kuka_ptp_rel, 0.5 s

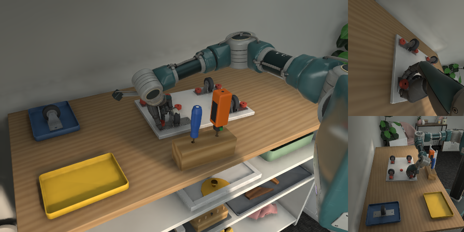R joints 89 42 -101 92 62 -107 116, 555 -259 41, -20 -7 -98, 33 -94 0, 27, tips 15 26 124, 24 67 126, 6 68 126, -10 41 66, -21 39 60. Torso joints 608. Base. Camera 232 443 557, 30 -79 -54, -93 -37 3

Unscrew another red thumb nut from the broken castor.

PTP_REL {A1 2.80, A2 0.81, A3 -3.77, A4 2.57, A5 0.00, A6 3.35, A7 -2.36}
GRIP(7.0)
SET_thumb({thumb_x 2.2, thumb_y 22.1, thumb_z -7.5})
SET_index({index_x -1.9, index_y -12.0, index_z -4.1})
SET_middle({middle_x -1.0, middle_y -10.5, middle_z -4.9})
SET_ring({ring_x 0.0, ring_y 0.0, ring_z -3.4})
SET_little({little_x 0.7, little_y 0.7, little_z -3.3})
SET_torso({t1 1.4})
